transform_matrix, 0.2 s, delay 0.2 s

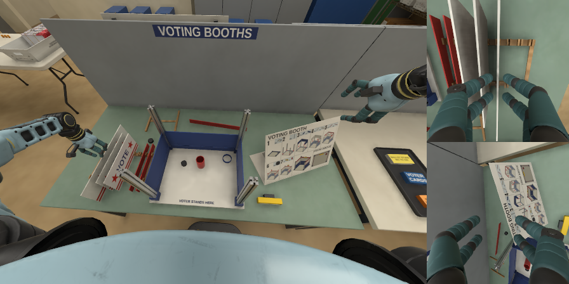R 487 -396 479, 52 -7 -85, -85 0 -52, 56, tips 19 -37 131, 19 36 131, -19 36 131, -19 -36 131. L 434 590 169, 0 1 -100, -1 100 1, 16, tips 19 16 131, 19 -16 131, -19 -16 131, -19 16 131. Base. Camera 124 5 779, 55 4 -83, 7 -100 0
right matrix: -0.038 -0.851 0.523 0.487 -0.997 0.000 -0.073 -0.396 0.062 -0.524 -0.849 0.479; gripper: 0.056; thumb: 0.019 -0.037 0.131; index: 0.019 0.036 0.131; middle: -0.019 0.036 0.131; ring: -0.019 -0.036 0.131
left matrix: -1.000 -0.008 0.002 0.434 -0.008 1.000 0.006 0.590 -0.002 0.006 -1.000 0.169; gripper: 0.016; thumb: 0.019 0.016 0.131; index: 0.019 -0.016 0.131; middle: -0.019 -0.016 0.131; ring: -0.019 0.016 0.131
base: 0.000 0.000 0.000

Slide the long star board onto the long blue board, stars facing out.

right matrix: -0.038 -0.851 0.523 0.487 -0.997 0.001 -0.071 -0.396 0.060 -0.525 -0.849 0.479; gripper: 0.057; index: 0.019 0.037 0.131; middle: -0.019 0.037 0.131; ring: -0.019 -0.037 0.131
left matrix: -1.000 0.000 -0.008 0.434 0.000 1.000 0.006 0.590 0.008 0.006 -1.000 0.133; middle: -0.019 -0.016 0.130
